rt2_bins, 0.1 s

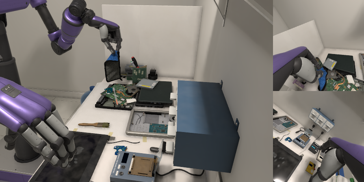R 659 -680 260, 0 0 -100, 100 0 0, 168, tips 26 -19 216, 37 182 218, 7 183 219, -22 184 213, -49 181 180. L 663 211 299, 25 -13 -96, -69 -72 -8, 0, tips 28 -70 215, 28 -100 217, 11 -79 110, -18 -75 98, -39 -74 89. Camera 1042 -1152 725, -15 88 -46, 99 17 0

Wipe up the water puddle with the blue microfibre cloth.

0 128 128 128 128 128 128 0 128 128 128 128 128 128 128 128 128 128 128 128 128 128 128 128 112 132 129 130 114 255 128 128 128 128 128 128 128 128 128 128 128 128 128 128 128
